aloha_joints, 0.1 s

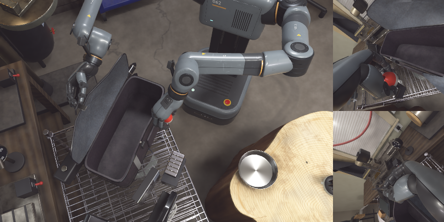R joints 73 90 -62 87 -107 31 -38, 736 -340 374, 82 56 -7, 47 -74 -48, 9, tips 18 43 122, 25 59 123, 6 77 124, -14 63 120. L joints 104 37 -80 86 81 -69 42, 641 -68 274, 0 15 -99, -86 50 7, 34, tips 17 -20 123, 26 -71 125, 6 -70 125, -14 -65 121. Torso joints 487. Camera 970 107 1219, -34 -18 -92, -40 92 -3
[1.816, 0.643, -1.405, 1.498, 1.420, -1.196, 0.741, 0.35, 0.017, -0.020, 0.123, 0.026, -0.071, 0.125, 0.006, -0.070, 0.125, -0.014, -0.065, 0.121, 1.273, 1.565, -1.081, 1.521, -1.875, 0.548, -0.663, 0.09, 0.018, 0.043, 0.122, 0.025, 0.059, 0.123, 0.006, 0.077, 0.124, -0.014, 0.063, 0.120, 0.487]

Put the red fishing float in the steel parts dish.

[1.790, 0.779, -1.411, 1.603, 1.422, -1.203, 0.755, 0.19, 0.018, -0.030, 0.122, 0.025, -0.064, 0.123, 0.006, -0.067, 0.124, -0.015, -0.065, 0.121, 1.271, 1.563, -1.083, 1.520, -1.863, 0.549, -0.673, 0.00, 0.021, 0.060, 0.114, 0.024, 0.051, 0.120, 0.006, 0.070, 0.123, -0.014, 0.064, 0.120, 0.485]
